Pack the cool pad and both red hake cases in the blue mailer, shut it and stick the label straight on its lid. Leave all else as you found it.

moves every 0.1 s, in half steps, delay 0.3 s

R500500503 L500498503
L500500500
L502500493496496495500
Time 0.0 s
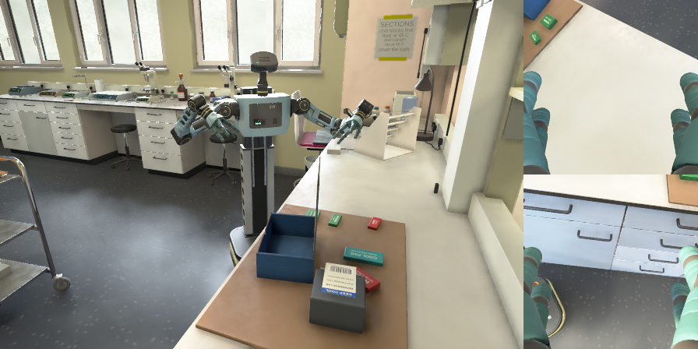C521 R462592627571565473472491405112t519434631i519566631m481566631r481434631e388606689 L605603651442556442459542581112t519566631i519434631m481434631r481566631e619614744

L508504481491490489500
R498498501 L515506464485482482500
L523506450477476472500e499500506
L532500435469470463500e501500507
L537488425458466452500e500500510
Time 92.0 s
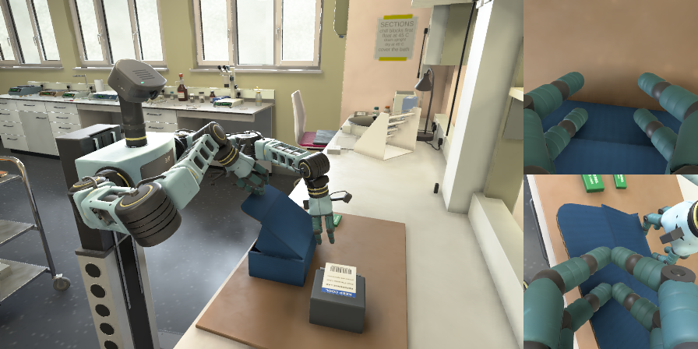C521 R499593471561574528573461444000t519494631i519507630m481507630r481494630e447567383 L548628463520598496480500402044t518530631i519470631m481471631r481530631e488577525

R502536506462488467500 L479466507
R505536506462488467500 L475468508
R507536505462486467500 L472466507
R509536505463488468500 L472466507
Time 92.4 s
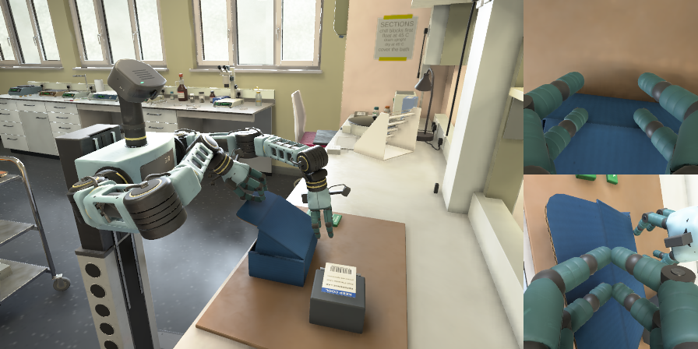C521 R499600472573566516566436461000t519494631i519507630m481507630r481494630e450565388 L546623463520598496480500402044t518530631i519470631m481470631r481530631e489574527

R513536503466488471500 L469466507
R516536500472490479500 L471472506
R517536499481492487500 L474478506
R516536497490496498500 L477490506
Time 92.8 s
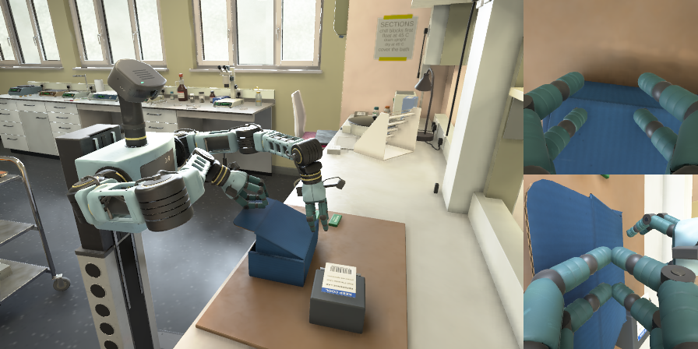C521 R501605473583555509555419481000t519494631i519507630m481507630r481494630e454565392 L542617464520598496480500402044t518530631i519470631m481470631r481530631e489571531

R513536497498498507500 L478498505
R512534498502500512500 L480504504
R507532499503500513500 L483508504e500496510
R503528500502500512500 L485510504
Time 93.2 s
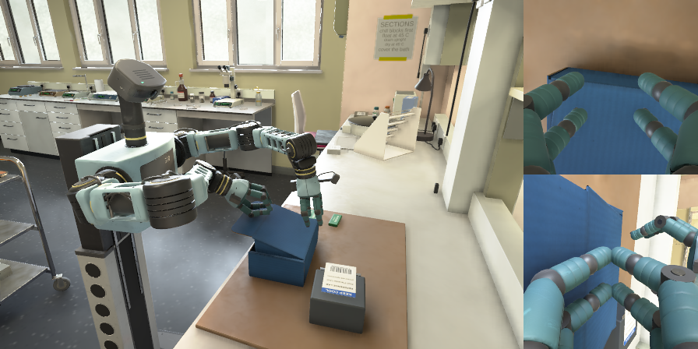C521 R504611472585552508553416489000t519494631i519507630m481507630r481494630e455566394 L538615465520598496480500402044t518530631i519470631m481470631r481530631e489570534

R497526500500500510500 L485512504
R494522502502500509500 L487512503
R491518502 L487512503
R490512503502500506500 L488512502500500497500
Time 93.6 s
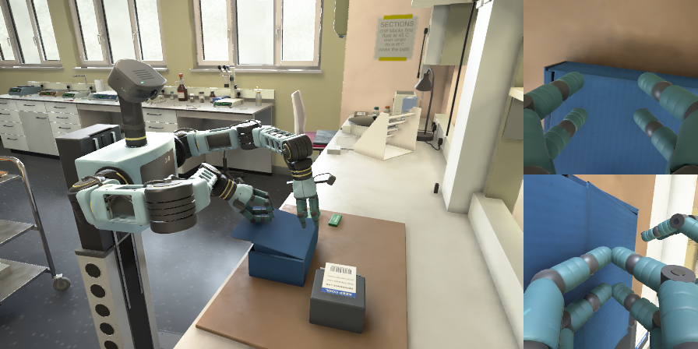C521 R505616472581558508559420488000t519494631i519507630m481507630r481494630e455568393 L536616466520598496480500402044t518530631i519470631m481470631r481530631e490569536

R488508502501500504500 L488512502499500496500
R490504503501500504500 L490510503499500493500
R491502502 L491506502
hold
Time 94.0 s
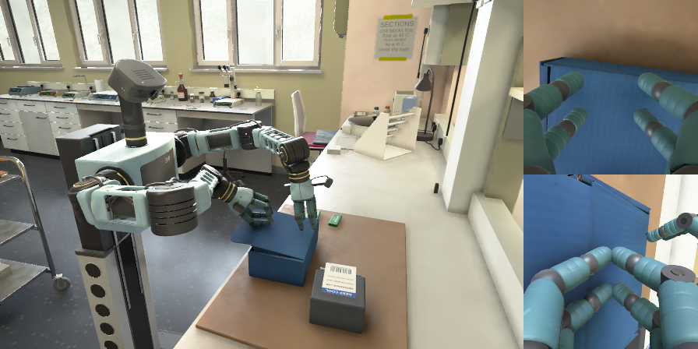C521 R504618472579561508561422488000t519494631i519507630m481507630r481495630e455569393 L534618466521598496480500402044t518530631i519470631m481470631r481530631e490570537

R496500501501500502500r500501499
hold
hold
hold
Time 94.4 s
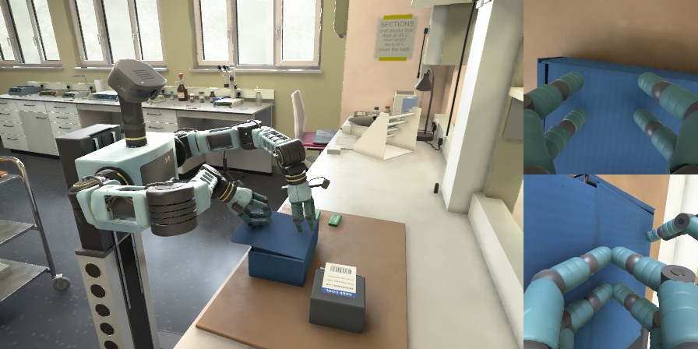C521 R503619473578562509562423487000t519494631i519507630m481508630r481495630e455570393 L533619466523597496480500402044t518530631i519470631m481470631r481530631e490570539

hold
hold
L497500503
Rm500497499
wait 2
R497496500 L503498497500502500500
R494492502t500499499i500500499m500501499r500497500 L512496493500504500500
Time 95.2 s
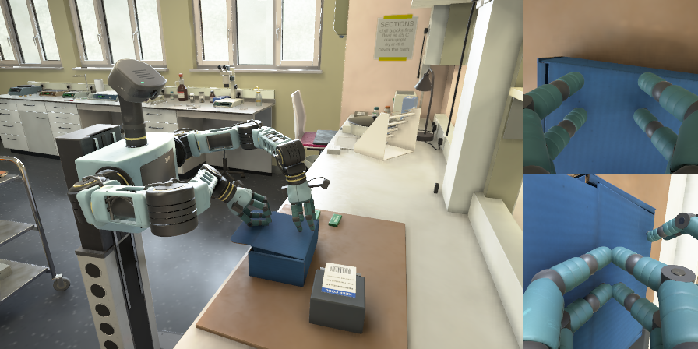C521 R503619473578562509563423487000t519494631i519507630m481508630r481495629e455570393 L533620466523597496480500402044t518530631i519470631m481470631r481530631e490570539

R490486503t500493500i500506500m500507500r500491501 L526494484501508502500
R482480507t500489500i500510501m500512501r500487501 L539490475500510503500
R474480509500504500500t500491501m500510501 L551488468500514503500
R462482513500506500500i500505501m500506501r500493501 L556492464500516503500
R452488517500508500500m500501500r500498500 L547504469501514502500
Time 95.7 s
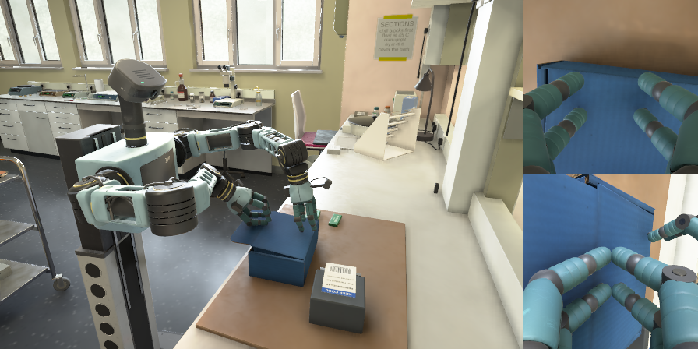C521 R502618473578562509563423487000t519492630i519508630m481509630r481492630e455569393 L535619465523597495478500402044t518530631i519470631m481470631r481530631e490570537

R444494520499510498500r500501500 L535516476501512502500
R441500523500512500500t500501500m500499500 L520532486
R439502524500512500500i500499500m500498500 L509542495
R444504523500512500500r500501500 L498544501
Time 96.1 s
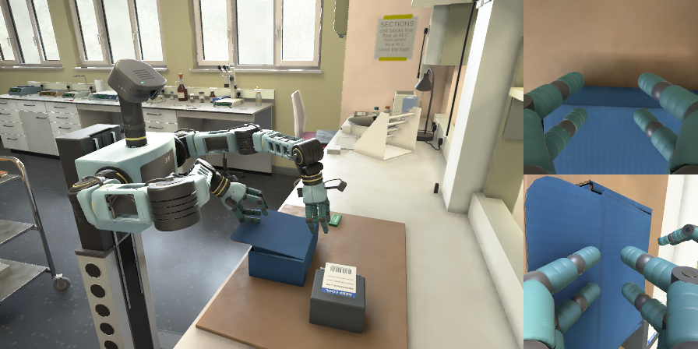C521 R496615475578562507563423485016t519484631i519516631m481518631r481482631e457567397 L544619459520598494470500405044t518530631i519470631m481470631r481530631e487572522

R451504520500510500500 L491538505
R463502515500508500500r500501501 L488526505
R474502509 L490516503
R484500506m500499500r500501501
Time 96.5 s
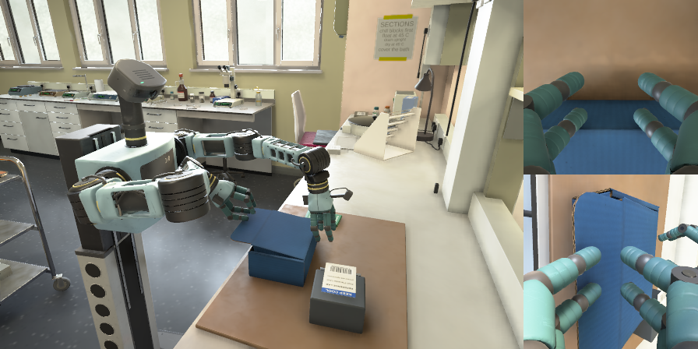C521 R488615478578562502561423481015t519484631i519516631m481517631r481484631e460567404 L546624458519598494468500405044t518530631i519470631m481470631r481530631e486574520

Rr500501500
R496500501 L496500501
hold
hold
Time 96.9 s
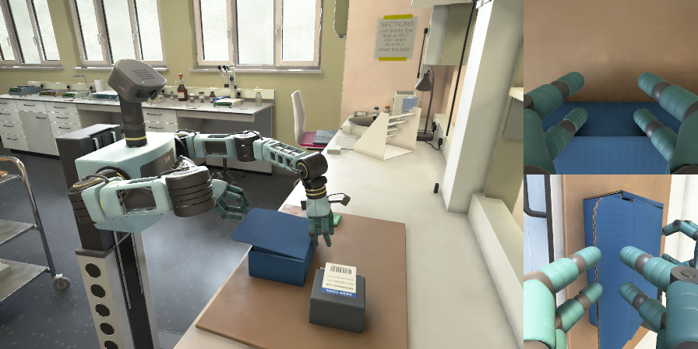C521 R484616480578562500561423479015t519485631i519515631m481516631r481484631e462567408 L545628458520598494468500405044t518530631i519470631m481470631r481530631e487576522

hold
R497508500
R496520501499500498500e502500506
R496538501e501492517
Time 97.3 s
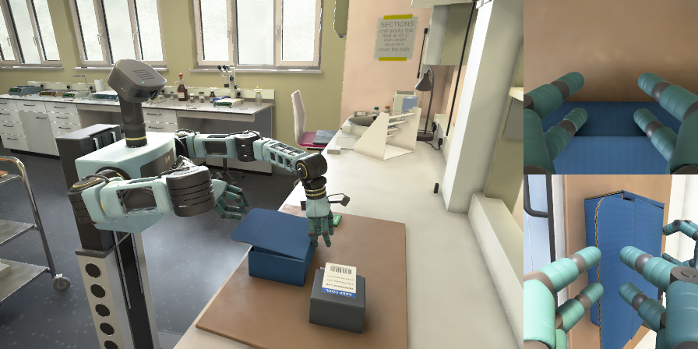C521 R483616480578562499561423479015t519485631i519515631m481515631r481485631e462567409 L545628458520598494468500405044t518530631i519470631m481470631r481530631e487576523

R494552502497502497500e506490523
R496560501499502496500e508498525
R497560500498500494500e507508531
R502558499498500491500e507502533
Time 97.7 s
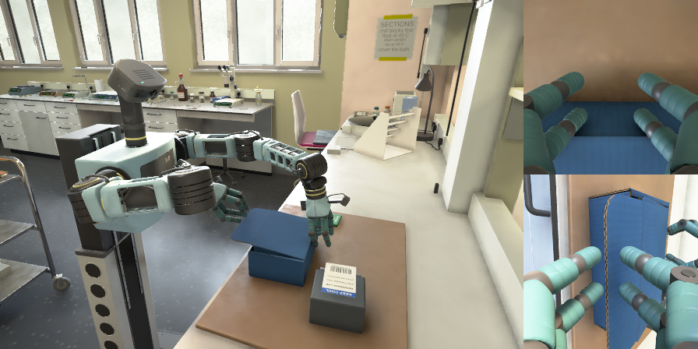C521 R483621480579561499560423480015t519485631i519515631m481515631r481485631e462566411 L545628458519598494468500405044t518530631i519470631m481470631r481530631e487576523

R506552498495500488500t500505500i500495500r500505500e506494539
R509546495494500487500e504488543
R512538495493500485500t500505500i500495500r500505500e503490547
R512528495495500488500t500505500i500495500m500499500r500505500e501486536
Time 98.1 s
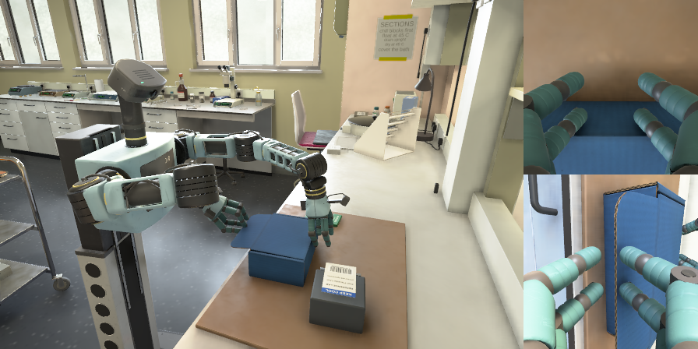C521 R483630480582558498556420480013t519485631i519515631m481516631r481486631e464567417 L545628458520598494468500405044t518530631i519470631m481470631r481530631e487576523

R512516495498500491500t500505500i500495500m500499500r500505500e499484524
R509506495t500505500i500495500r500505500
R507500496500500497500t500502499i500497499m500497499r500503499
Rt500508496i500487494m500486495r500513494
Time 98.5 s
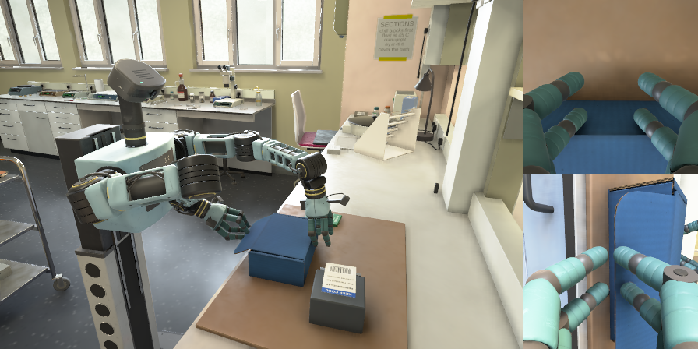C521 R485635479586551496550415483000t519492631i519509631m481517631r481492631e464565424 L545628459520598494468500405044t518530631i519470631m481470631r481530631e487576523

R503498497t500510495i500484492m500483494r500515492
R502498499500500500500t500503499i500495498m500494499r500503499
Rm500497500
R502500499t500502499i500496498
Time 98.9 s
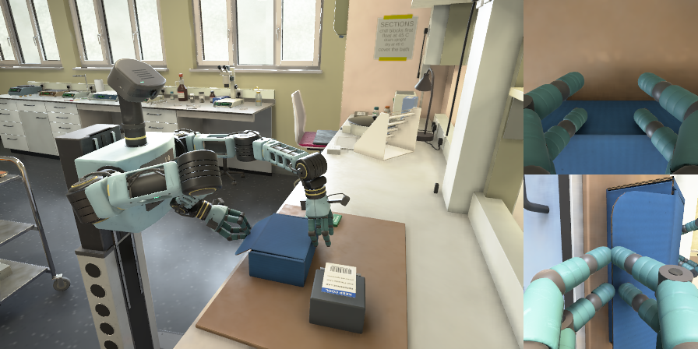C521 R486635479587550496549414483000t519494630i519506631m481514630r481497630e464563425 L545628458519598494468500405044t518530631i519470631m481470631r481530631e487576523

Ri500496498 Lr500500501
R502500499
hold
R502496499
R503488497500500497500i500496498
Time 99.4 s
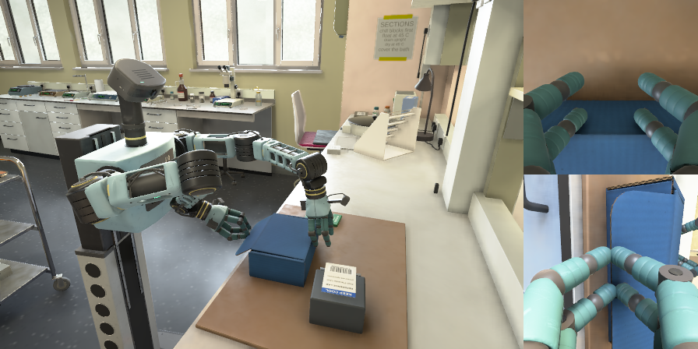C521 R486635479587550496549414484000t519494631i519507631m481511630r481498629e464563425 L545628458519598494468500405044t518530631i519470631m481470631r481530631e487576523

R506476498t500502499 Lr500499500
R509460498498500494500
R512448495498500494500
R516442494496500493500
R521440493 Lr500499499
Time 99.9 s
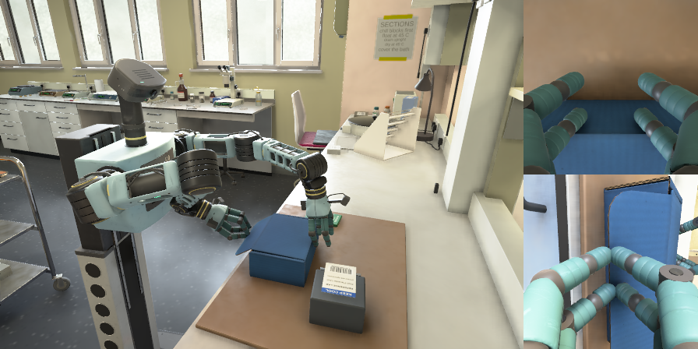C521 R486633478587549496548414483000t519494631i519507631m481511630r481496630e463562424 L545628458519598494468500405044t518530631i519470631m481470631r481530632e487576522

R522440492
R526440491499500496500
R528442490i500497498
R531444490t500502499
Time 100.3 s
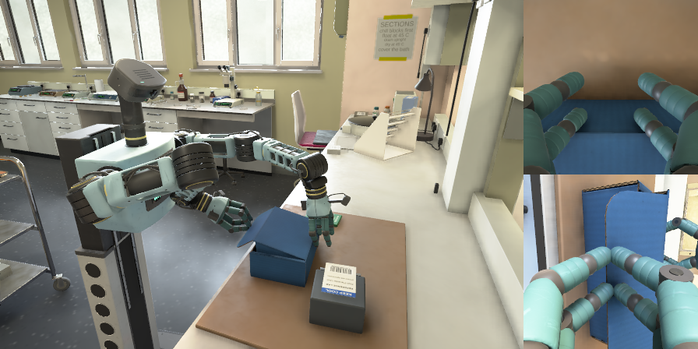C521 R488626478588547495546412485000t519494631i519507631m481510630r481495630e462558421 L545628458519598494468500405044t518530631i519470631m481470631r481530632e487576522

R534446488500500500500
R532454489501500502500
R528462490
R519474492
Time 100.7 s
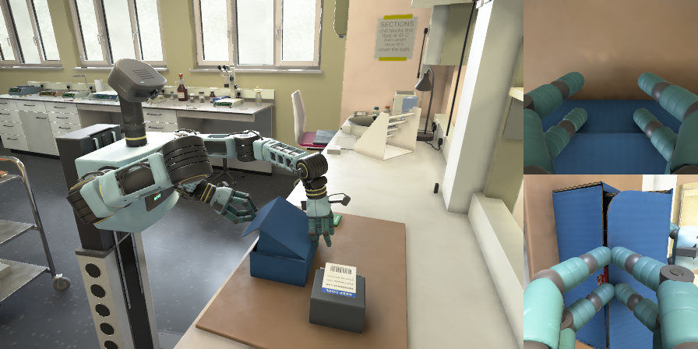C521 R492617476589546495545412485000t519494630i519507630m481510630r481496630e459552416 L545628458519598494468500405044t518530631i519470631m481470631r481530631e487576522

hold
Lm500500501r500501500
hold
hold
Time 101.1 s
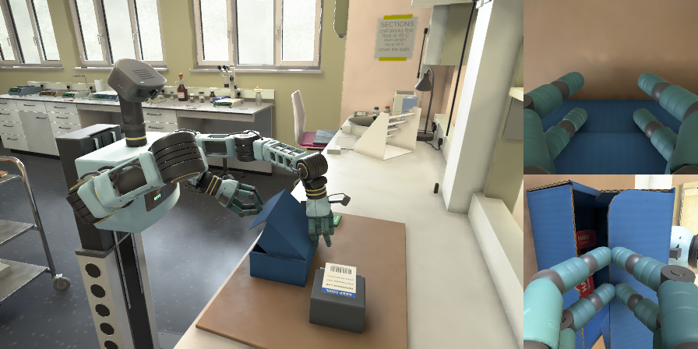C521 R497610475588547495546412484000t519494630i519507630m481511630r481497630e456549411 L545628458519598494468500405044t518530631i519470631m481470631r481530631e487576523

L494494499m500501500
R502498499 L494490499r500500501
R504496499 L492480499
R506496498 L487474500
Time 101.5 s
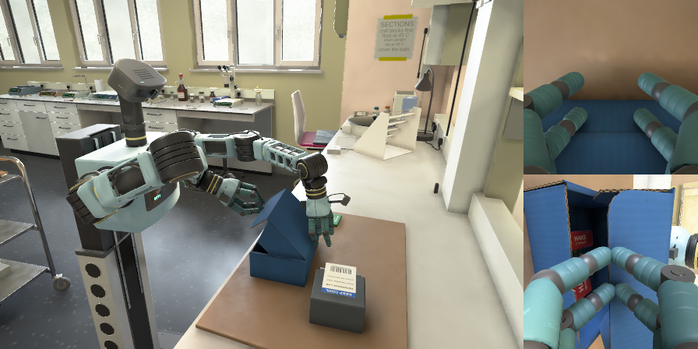C521 R497610475588547495545412484000t519494630i519507630m481511630r481497630e455549410 L545628458519598494468500405044t518530631i519470631m481470632r481530631e487576523

R506494498501498502500 L481468502
R506494498 L477466506500502500500
R509494498 L472464507m500501499
R509494498501500502500 L469464510r500500499
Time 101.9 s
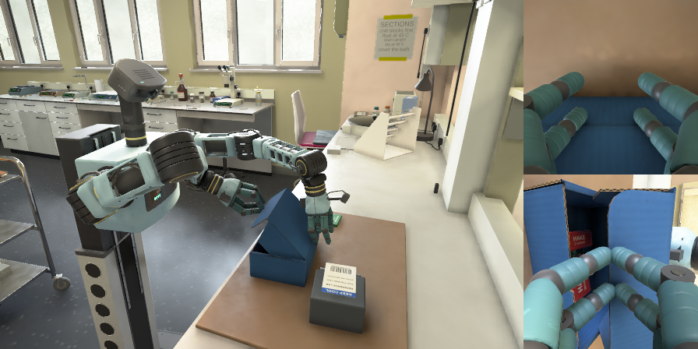C521 R498610474588547495545412484000t519494630i519507630m481511630r481497630e455549410 L545625458520598494468500405044t518530631i519470631m481470632r481530632e487575523

R510494497 L466464512m500500499
R512496495 L469466513m500499500
R516500494501500504500 L471472511
R521508493502500506500 L474478509r500501500
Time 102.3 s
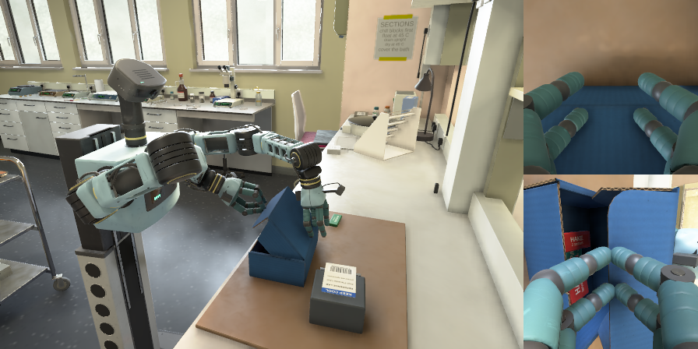C521 R499609474588548495546413484000t519494630i519507630m481510630r481497630e455549409 L541619459520598493468500405044t518530631i519470631m481471631r481530631e488572527

R521516493503500510500 L475488508
R518522493505500512500 L477496506
R513526494506500513500 L478504505
R509528495506500513500 L479510507
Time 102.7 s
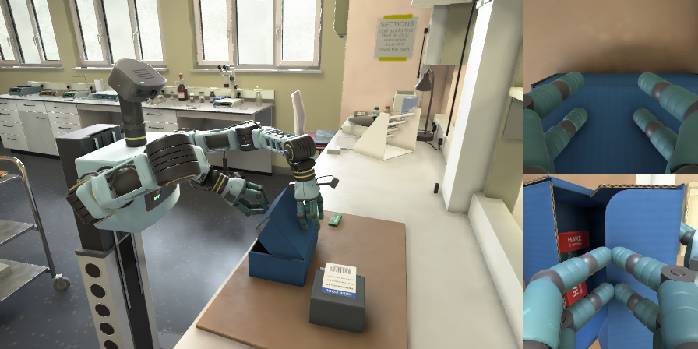C521 R502610473587550495548414483000t519494630i519507630m481510629r481496631e455549407 L537615461520598493468500405044t518530631i519470631m481470631r481530631e489569531

R503526497505498512500 L482514507
R500524500503498510500 L482516507
R496520501502500509500m500502501 L484518506
R494514502501500507500 L484518506r500500501
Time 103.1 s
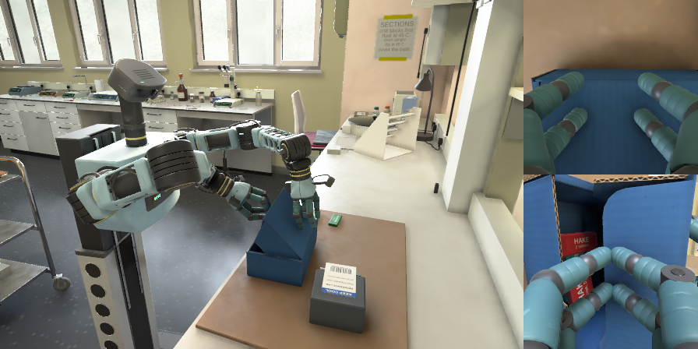C521 R504615472583556497554418481000t519494630i519507630m481508629r481495631e455552405 L534615462520598493468500405044t518530631i519470631m481470631r481530631e489569533

R493508504502500506500r500504498 L485520504499500498500
R493504504502500506500m500503501 L485520504499500496500
R493502504r500504498 L485520504499502496500
Rm500504501 L487520503500502497500m500500501
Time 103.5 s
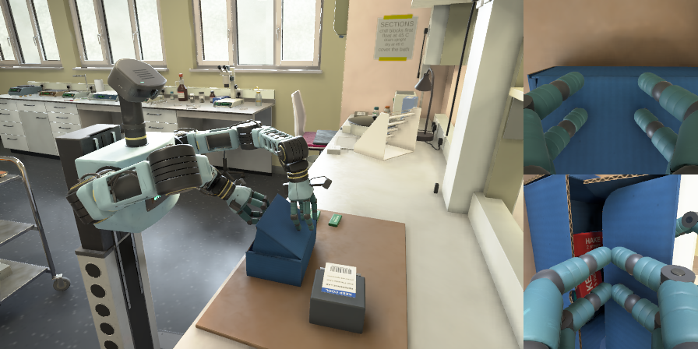C521 R503618472580560498558421480000t519494630i519507630m481507628r481495631e456554405 L533617462520598493468500405044t518530631i519470631m481470631r481530631e489569535

R498498501 L488520505
hold
Rm500506502r500505498
hold
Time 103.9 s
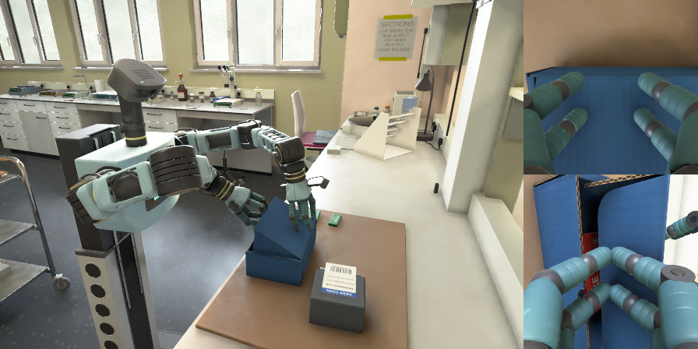C521 R501620473579562498560423479000t519494630i519507630m481505627r481493631e456554405 L532617462523597492468500405044t518530631i519470631m481470631r481530631e490570537

Lm500499501
Rr500505498
hold
R500494500m500507503r500504498 L490518503502502499500r500499501
R497496503 L488518505
R491496505 L485520504m500498502
R489496506501498502500 L485520504502502499500
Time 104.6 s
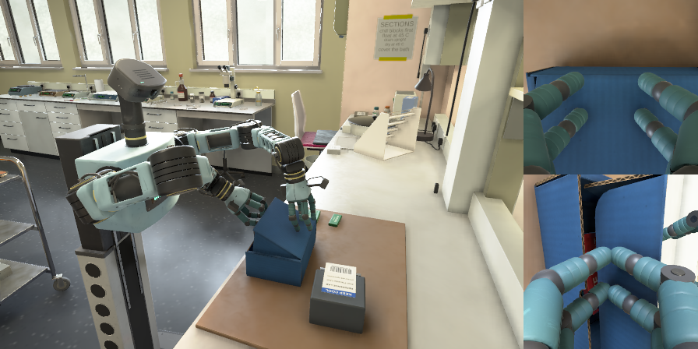C521 R501620473579562498560423479000t519494630i519507630m481504627r481493632e456554405 L532617462523597492468500405044t518530631i519470631m481471631r481531631e490570538

R491496505m500508503 Lr500499501
L489518506500500500500
R498498501 L491516505500500500500
Rm500509503
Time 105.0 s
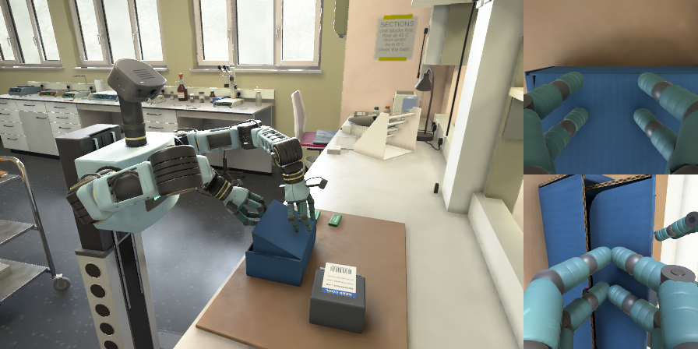C521 R500620474578562498560423479000t519494630i519507630m481504627r481492632e456554405 L531618463524597492467500405044t518530631i519470631m481470631r481530631e490570539

Rt500501499
hold
Rr500504498 Lm500498500
hold
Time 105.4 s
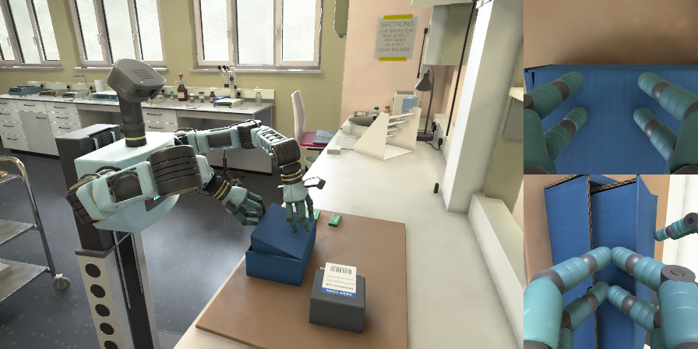C521 R499620474578562499561424478000t519494630i519507630m481503626r481492632e456554405 L530618463525597492468500405044t518530631i519470631m481470632r481530632e490570539

hold
R501496502 Lm500499500
R498496501
R493494504 L495516504500500497500
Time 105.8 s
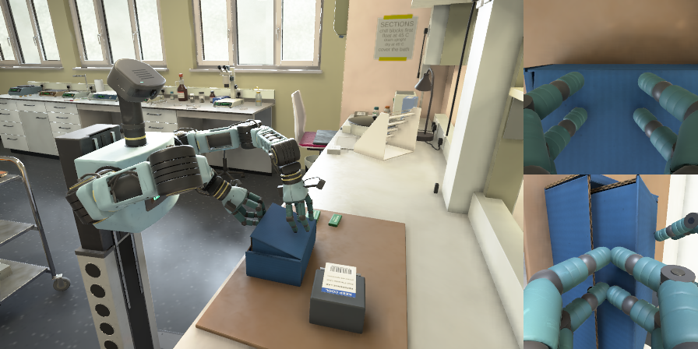C521 R499620474578563499561424479000t519493630i519507630m481503625r481492631e456554405 L530618463525597491468500405044t518530631i519470631m481470631r481530631e490570539

R485494507t500502500 L494518502
R479492509498498501500i500497499m500510504 L493520504501500494500
R476490512501498504500t500498500i500501500m500511504r500499499 L493520504499500493500r500501500
R475488513502500509500t500491500i500508500m500512503r500491500 L493518504498500491500
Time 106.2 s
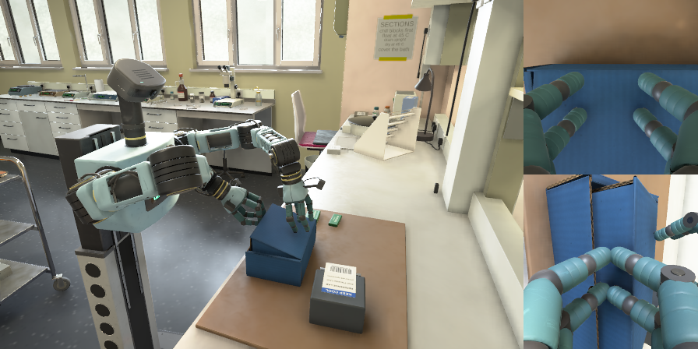C521 R498619474578562499561424479000t519493630i519507630m481505626r481492631e456554405 L530619463525596491468500405044t518530631i519470631m481470631r481530631e490570540

R476486515505500512500t500487500i500513501m500510502r500485501 L493514504498500491500
R479484515503500513500t500489501 L494514502498502491500
R485486513505500512500m500504501 L494514502498502491500
R489490509502500509500r500497500 L494516502
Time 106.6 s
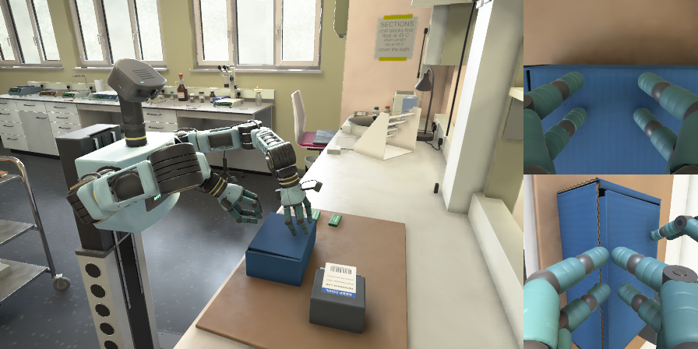C521 R494618476576565500564426478010t519486630i519512630m481517630r481487631e456553406 L529621463529595490468500405044t518530631i519470631m481470631r481530631e490571542

R494494505502500506500i500501500m500500501 L497514503498500494500m500501500
R497498503m500499500 L497516503
Rr500501500
Lr500499500
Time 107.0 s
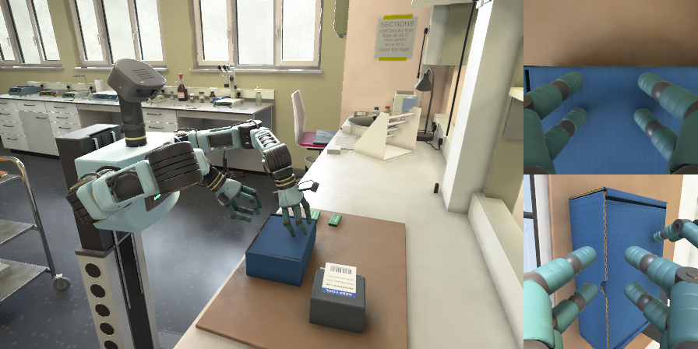C521 R492616478572569501568430477023t519480631i519520631m481521631r481480631e456553406 L529622464533594489467500406044t518530631i519470631m481469631r481530631e490571543

Rt500501500m500499500
Rr500501500
hold
Lm500500501
R499498498t500502499i500497499m500497499r500503499 L497512500
R499498496503504503500t500509497i500487496m500487496r500513496 L496504501r500498500
R498494491508510506500t500503499i500496499m500497499r500503499 L496492501
R497492487513516513500t500509497i500487495m500487495r500513495 L496476498496500501500
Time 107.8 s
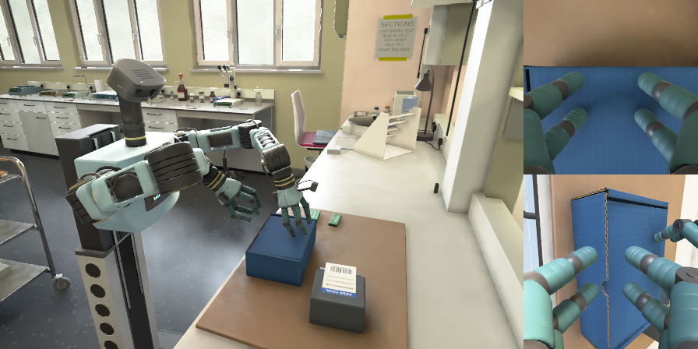C521 R492616478572570501568431477022t519481631i519520631m481519631r481481631e456553406 L529622464533594488467500405044t518530631i519470631m481470631r481531631e490571544

R495488478518522516500t500499502i500502502m500502502r500498502 L496460495488500505500t500489500i500511500m500511500r500489500
R494486474522528521500t500503500i500495499m500495499r500506499 L497454490479500509500t500495499i500508499m500508498r500493499
R493484469525532524500t500496502i500506503m500506503r500494503 L499460483472500516500t500487497i500520495m500520494r500481495
R493484469526532525500i500504502m500504502 L502470477464500519500t500495500i500504500m500505500r500496500
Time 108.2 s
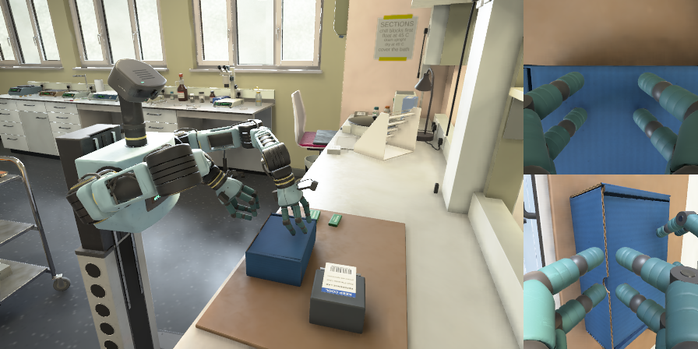C521 R492615476568574500570436468004t519489629i519509628m481509628r481491628e455554403 L529619463532594487467498405041t518529631i519471631m481471632r481528631e490570544

R493484467527532527500r500495502 L505480475459500523500t500497501i500502501r500498501
R495484465529534525500 L505484475457498523500t500500501i500501501m500501501r500499501
R495484465529534525500 L504486473455498524500t500491497i500514495m500514495r500486495
R493486467527534527500 L504486473455500524500t500497499i500503499m500504499r500497499
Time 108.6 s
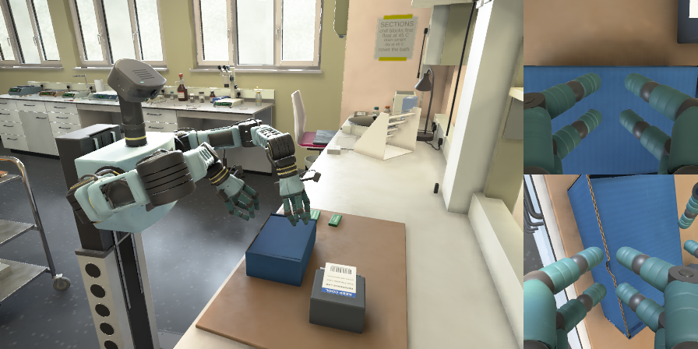C521 R491613472559581500570449450011t519486631i519513631m481513630r481487630e453555398 L528614460525593473468482407019t518519630i519484629m481484629r481516629e490571547

R493484467526534525500 L504486473455500524500t500501501i500496502m500496502r500504502
R493484467526534525500 L505488472455500524500t500505502m500491503
R493484467526534525500 L505488472455500524500
R495486465527534527500 L505488472455500524500
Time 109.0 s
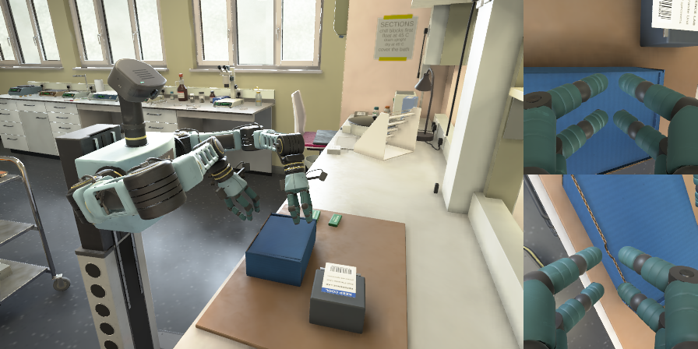C521 R490611466547588504565469431013t519485631i519514631m481514631r481486631e449558390 L529612455513586451473456414009t518515629i519489628m481489628r481511628e491576551

R495486465527534527500 L503488472455500524500
R495486465527534527500 L503488472455498524500i500499500r500501500
R493484467529534525500 L504488473457498523500
R493484467528534524500 L504490476461498522500
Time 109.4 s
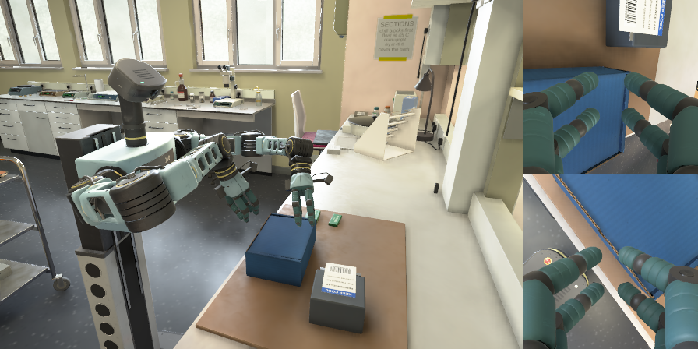C521 R489609461535593510553489416013t519485631i519514631m481514631r481486631e446561384 L530609450501573432481433428021t518519631i519482631m481482631r481518631e491583552

R493484467526534525500 L502492480467500517500
R492486465527534527500 L499494486475500513500
R493486467527534527500 L498496491484500508500
R493486467527532527500
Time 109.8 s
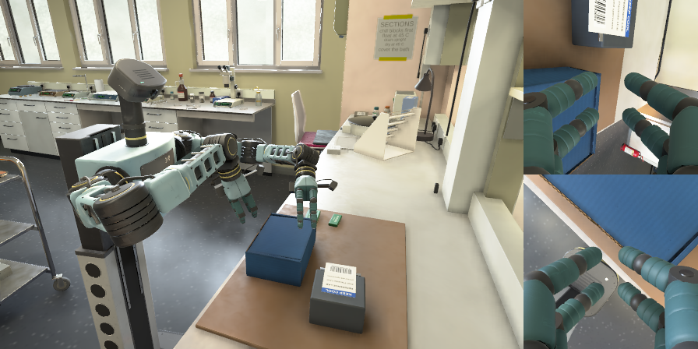C521 R488606455523595521534512407013t519485631i519514631m481514631r481486631e440565377 L531607445493553416492416447022t518519631i519481631m481481631r481519631e490593552

R493486467527532527500
R493486464526534525500
R493486467526532525500
R493488469523530522500e467512478
